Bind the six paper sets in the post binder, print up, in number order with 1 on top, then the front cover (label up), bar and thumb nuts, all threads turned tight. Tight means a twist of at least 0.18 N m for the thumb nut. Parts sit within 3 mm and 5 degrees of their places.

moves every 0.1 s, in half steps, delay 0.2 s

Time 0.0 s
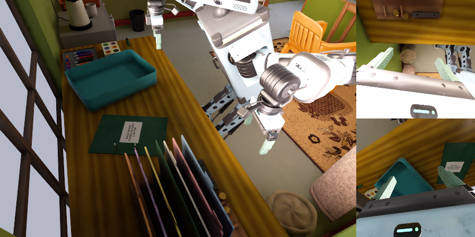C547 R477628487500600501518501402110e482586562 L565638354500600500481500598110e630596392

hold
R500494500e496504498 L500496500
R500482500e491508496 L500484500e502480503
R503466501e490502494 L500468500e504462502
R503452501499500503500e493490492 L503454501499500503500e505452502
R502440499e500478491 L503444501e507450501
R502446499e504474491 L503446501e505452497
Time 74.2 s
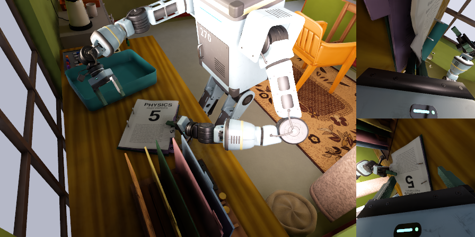C547 R431670429547574452421559513110e454614513 L492694416428541556454411507005e605650374

hold
hold
hold
L501500502500500500510
L501500502500500500509
hold
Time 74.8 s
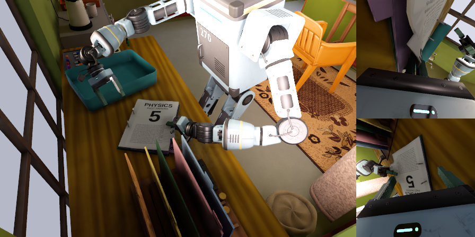C547 R431670429547574452421559513110e454614513 L492695416429543556452412508005e604649373

hold
hold
hold
L505498497
L514496497
L525492496
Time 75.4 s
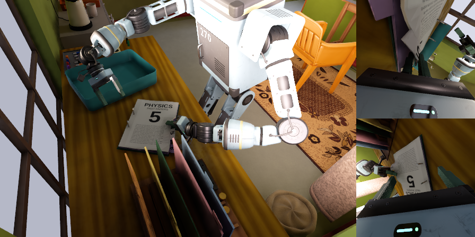C547 R431670429547574452421559513110e454614513 L492695417429543556452412508014e604649373

L536484495
L539470493499502498500
L538456491499506498500
L530444489496510500500
L519438488491516500500
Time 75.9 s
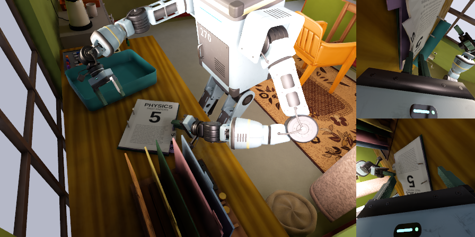C547 R431670429547574452421559513110e454614513 L500691415430544556452413508014e610643370

L505434484488524499503
L494436480486530498500
L492440480483532498500
L491442478483532498500
L490442476483532498500
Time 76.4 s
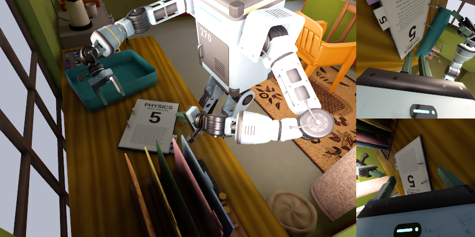C547 R431670429547574452421559513110e454614513 L504674411441550563454415524017e610631363

L490442476483534498500
L490442476483534498503
L491442478483534498500
L491442478483532498500
L492442475481532499500
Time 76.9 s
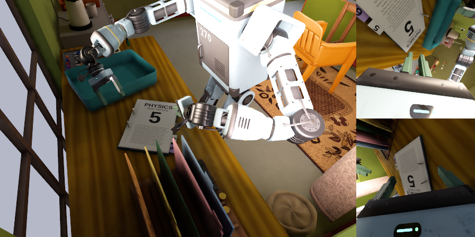C547 R431670429547574453421559513110e454614513 L501658404463562569464422550017e598629359

L492444475481534499500
L491444473483534498500
L491442473483532498500
L491442473483532498500
L490444472481532499500e433458497
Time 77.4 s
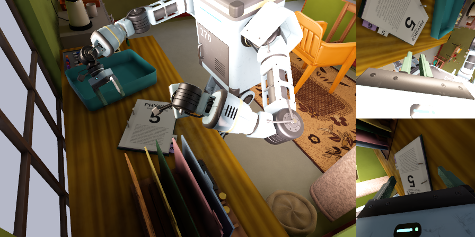C547 R431670429547574452420559513110e454614513 L498642397485573566481432571020e580627357

L489446470481534499500e441440495
L490454464483534498500e450434495
L489468456483532498500e458436497
L486486447481532499500e464442501
L485498436479532499500e471438501
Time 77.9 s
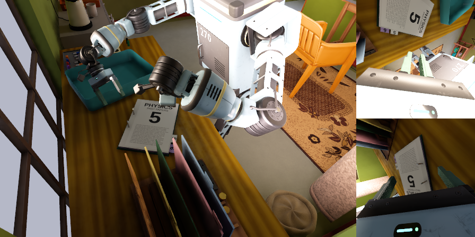C547 R431669429547574452420559513110e454614513 L496627389505583555504445583020e563614356

L485510431479532499500e477434503
L485516427479532499500e476438506
L484516425479532499500e473446509
L484520425479532499500e472458512
L482518426479532499500e467468515
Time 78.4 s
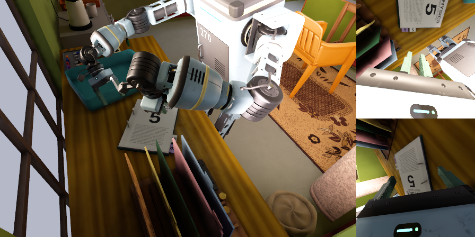C547 R431669429547574452420559513110e454614513 L492627372521591535529460587020e555597357

L481516424479532499500e466470518
L481518424481532499500e467470519
L481518424479532499500e467470519
L481518424479532499500
L479516425479534499500
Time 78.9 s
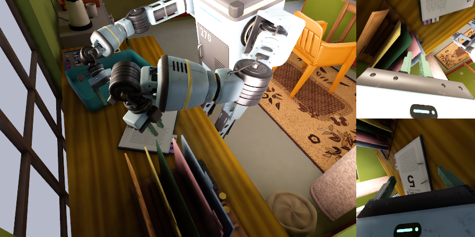C547 R431670429547574452420559513110e454614514 L488631351529595512554473580020e546587361

L477520426479534499500
L476520424479532499500
L476518424479532499500
L477518426479534499500
L477518431481532499500
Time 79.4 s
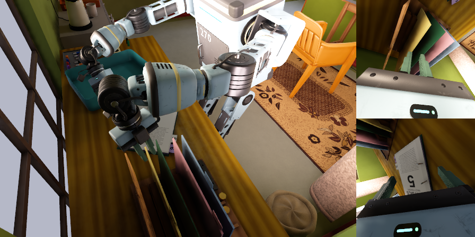C547 R431670429547574452421559513110e454614514 L483634332531594488573485566020e537586366

L479518439484528499500
L482514453487522500500
L488512468491514500500
L493508481496508500500
hold
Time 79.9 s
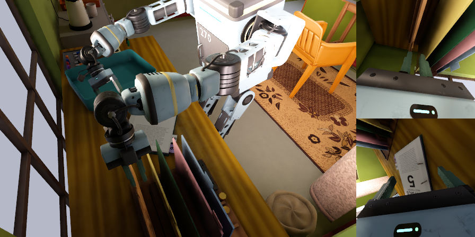C547 R431670429547574452421559513110e454614514 L478638313525590464589493544020e531589371

hold
hold
hold
hold
L498510501
L497522499
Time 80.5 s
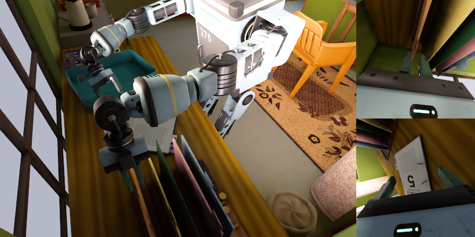C547 R431670429547574452420559513110e454614514 L477638310524589461591494541020e530590372

L497536499
L498544501500500500497
L500546500
L503542501
L502530499
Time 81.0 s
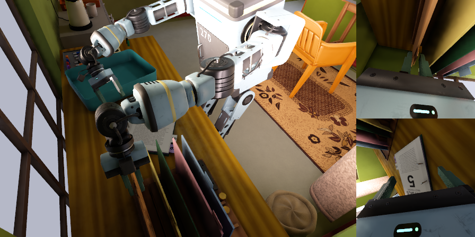C547 R431670429547574452421559513110e454614514 L476645310524589461591494541017e529594372

L500518500
hold
hold
L500500500500500500483
hold
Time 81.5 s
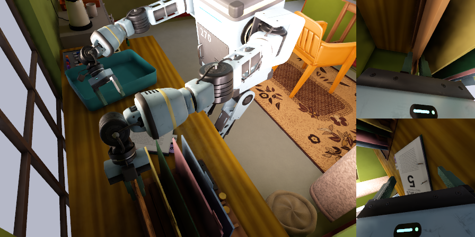C547 R431670429547574452421559513110e454614514 L477652310524589461591494541017e529598372

hold
hold
hold
hold
L500492500
L500480500
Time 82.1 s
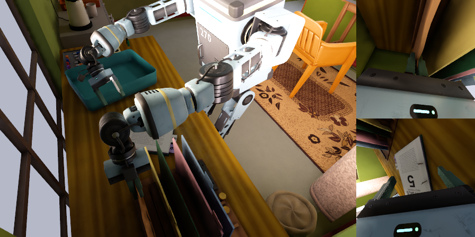C547 R431670429547574452421559513110e454614514 L477652310524589461591494541005e529598372

L499464498
L497452499
L494444505
L489442514
L483452532
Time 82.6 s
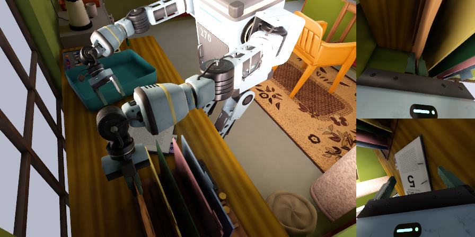C547 R431670429547574452420559513110e454614514 L476646310524589461591494541005e529595372

L475464551
L466480574e499476503
L460490588e492480511
L458496596
L455496600
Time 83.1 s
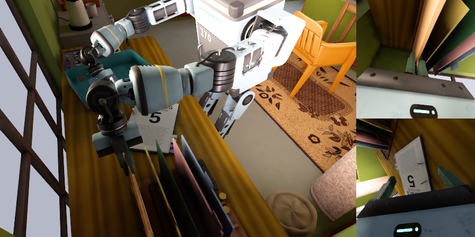C547 R431670429547574453421559513110e454614514 L471634321524589461591494541005e528588373

L458500601
L458500601
L457498599
L457500599e460496553
L455500600
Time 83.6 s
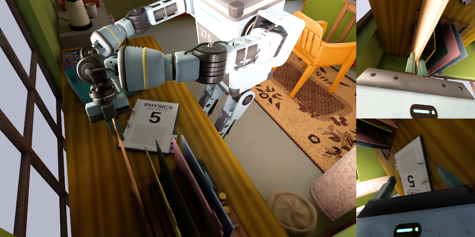C547 R431670429547574453421559513110e454614513 L459633348524589461591494541005e522586380

L456496597
L459500598
L462498592502498499500
L474498579505494502500
L486498564506490503500
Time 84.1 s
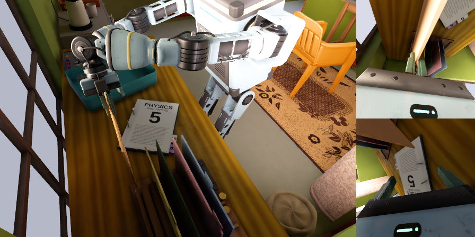C547 R431670429547574452421559513110e454614513 L448633372524589461591494541005e511587397

L503498541510482506500
L517498525514474509500
L528496510518470509500e525488444
L532494506518470509500
L534494505518470509500
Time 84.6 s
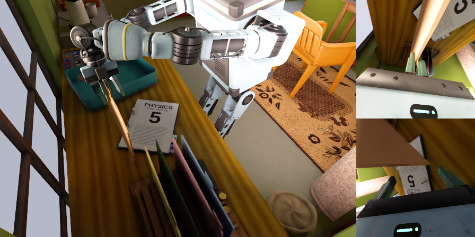C547 R431670429547574452421559513110e454614513 L444633389524592469586494550005e508587403

L532494506518468509500
L531494504518468509500
L531494507518468509500
L531494507518468509500
L530494505518470509500
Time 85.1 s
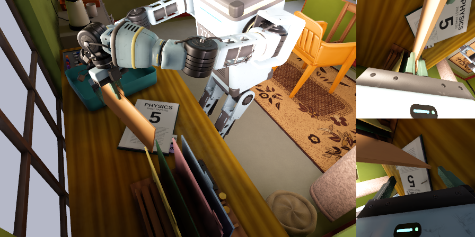C547 R431670429547574452421559513110e454614513 L453631392520598494567491574005e518587386

L530494505518470509500
L530494505520468508500
L530492505518468509500
L530494505518470509500e552508457
L530494505518470509500
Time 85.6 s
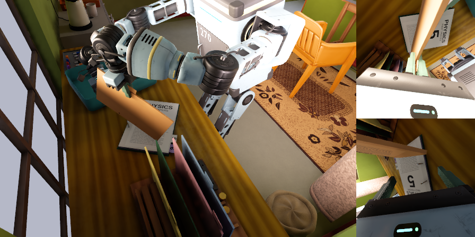C547 R431670429547574452421559513110e454614513 L461630393509598515544482588005e530590372

L529492503518470509500
L527490504518470509500
L527492504520470508500
L529492503520470508500
L529492503518468509500
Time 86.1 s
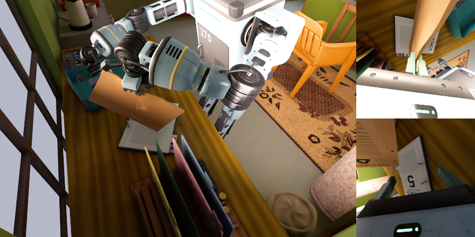C547 R431670429547574452420559513110e454614514 L468629395493595531519470593005e545594361

L528492501518468509500
L526492502518470509500
L525494505520472508500
L523498506521472510500
L519506510523476510500
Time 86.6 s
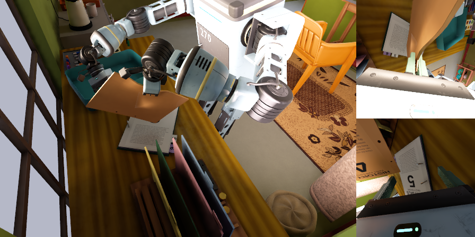C547 R431670429547574452421559513110e454614514 L476627395474587542495455589005e562598354

L515514515526478511500e559514492
L509522522529482512500
L505526527530484514500
L503528528530486514500
L505530527532486513500
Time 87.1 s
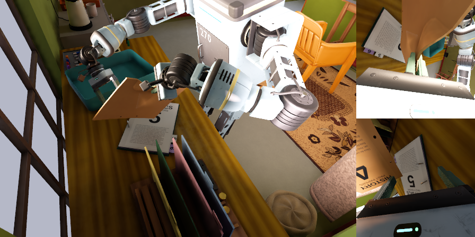C547 R431670429547574453421559513110e454614514 L480629399455572552482435574005e578602351

L504530525532486513500
L504530525532486515500
L503528528532486515500
L504530525532486515500
L504530525530486514500
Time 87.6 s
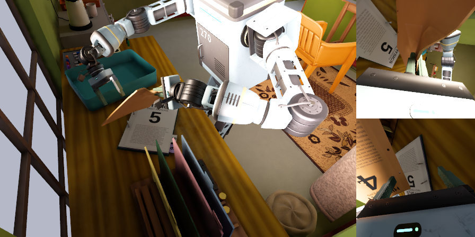C547 R431670429547574452420559513110e454614514 L481637407439548563484415550005e589610352

L503530523530486514500
L503528523530486514500
L503526519529486512500e519564524
L504518512520490508500
L501510506
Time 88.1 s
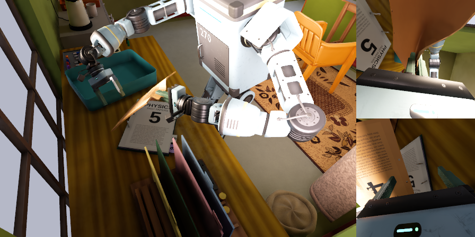C547 R431670429547574452421559513110e454614514 L482645414426521563492403522005e595622356

hold
L500500500
hold
L498506505506498503500
L496520513515492508500
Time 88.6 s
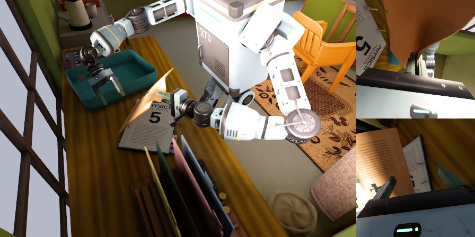C547 R431670429547574452420559513110e453614514 L483648415422513562494401513005e597628358

L494528514518490509500e517588550
L491526509515492508500e513580552
L489520506509496504500e503552537
L488514504e495528521
L492508502
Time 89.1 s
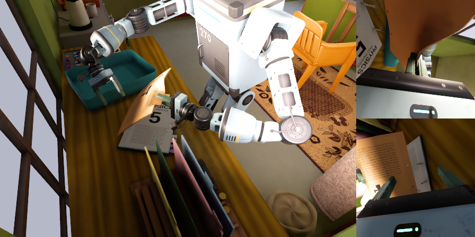C547 R431670429547574452421559513110e453614514 L481653418419502558499400502005e600643367

hold
hold
hold
L500500500
hold
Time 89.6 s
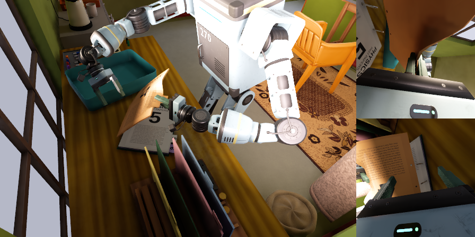C547 R431670429547574452421559513110e454614513 L480655418418500558500400500005e599647369

hold
hold
L498506501
L495514503
L492524502e499528523
L493530499501498502500e501536531
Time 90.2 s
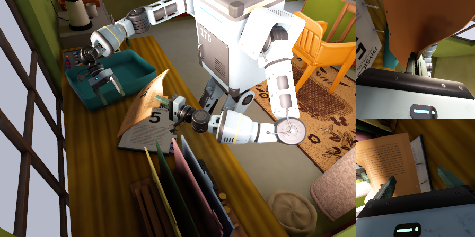C547 R431670429547574452421559513110e454614513 L479656418418500558500400500005e599647370

L502530499e509532531
L512528498e516522523
L519522497e520512517
L521524496e522510516
L521524496e520510517
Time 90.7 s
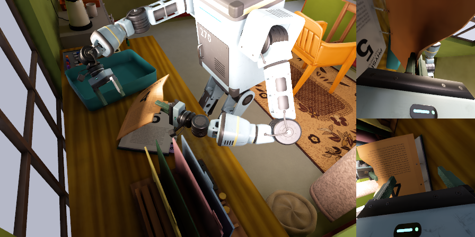C547 R431670429547574452421559513110e454614514 L480663418418500557501400500005e601654376

L521528496e521510518
L521528498e521508518
L520526499e518508518
L514522497e514506513
L510514497499500498500e509504509
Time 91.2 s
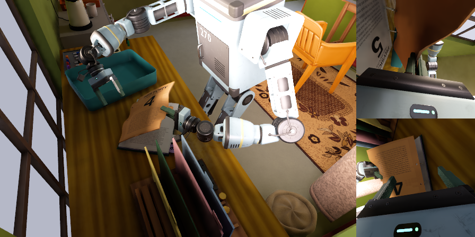C547 R431669429547574452420559513110e454614513 L486670418418499557501400500005e606656381

L504506500e505502504
Le503502501
hold
hold
hold
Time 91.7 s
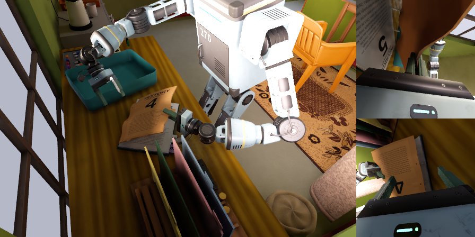C547 R431670429547574452421559513110e454614514 L488673417418500557500400500005e608657383

hold
L502504499
L502506499
L502510499
L502512499
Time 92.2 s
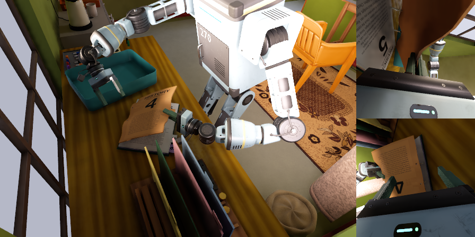C547 R431670429547574452421559513110e454614514 L488673417418500557500400500005e608658383

L502516499
L503520501500500496500
L504526500499500489500
L504528500498500483500
L506530499496502479500
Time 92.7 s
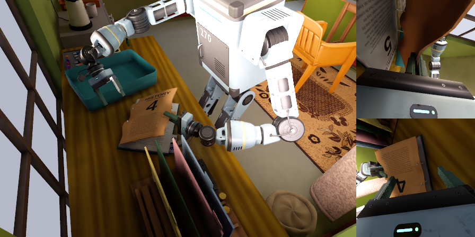C547 R431670429547574452420559513110e454614514 L488677417418501558499400500005e609659384

L507532501496502475500
L507534501496502471500
L506534503496502466500
L505534502496502466500
L505532502497502468500
